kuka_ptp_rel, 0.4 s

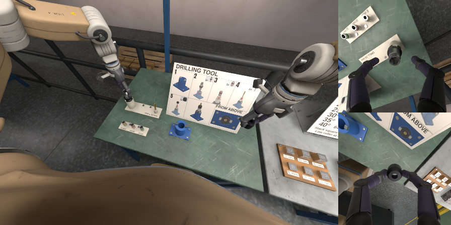R joints 125 33 -116 123 -69 20 -118, 332 -234 1086, 0 0 -100, 42 -91 0, 28, tips 0 -22 145, 0 22 146. L joints 108 31 -127 78 -66 20 11, 462 336 1002, 0 0 -100, 58 82 0, 75, tips 0 47 146, 0 -45 147. Torso joints 595. Base. Head 11 57. Camera 86 14 1451, 53 11 -84, 20 -98 0

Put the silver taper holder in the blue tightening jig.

R: PTP_REL {A1 0.01, A2 0.01, A3 0.01, A4 0.05, A5 0.00, A6 -0.01, A7 0.04}
R: GRIP(12.6)
L: PTP_REL {A1 -2.09, A2 -0.08, A3 -0.04, A4 -0.53, A5 1.42, A6 -1.27, A7 0.08}
L: GRIP(69.8)
L: SET_thumb({thumb_x 0.0, thumb_y 0.3, thumb_z 0.1})
L: SET_index({index_x 0.0, index_y -0.8, index_z 0.0})
